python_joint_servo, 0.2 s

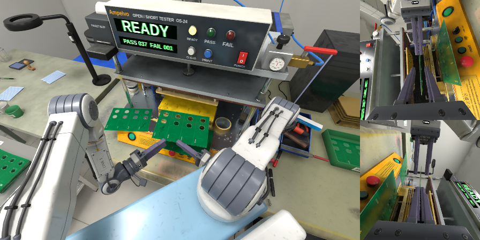R joints 70 93 141 85 88 -146, 539 -190 114, 91 40 5, -5 0 100, 1. L joints -18 77 127 120 103 -112, 569 -127 115, 24 -97 1, 3 -1 -100, 24. Torso joints 795. Camera 228 -35 691, 57 -29 -77, -45 -89 0
right.servo_j([1.227, 1.627, 2.464, 1.491, 1.539, -2.541])
right.gripper.move(0.001)
left.servo_j([-0.321, 1.348, 2.210, 2.092, 1.802, -1.961])
left.gripper.move(0.024)
torso.move(0.795)

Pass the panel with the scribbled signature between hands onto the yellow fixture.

right.servo_j([1.225, 1.629, 2.462, 1.490, 1.541, -2.543])
right.gripper.move(0.000)
left.servo_j([-0.358, 1.337, 2.187, 2.136, 1.796, -1.922])
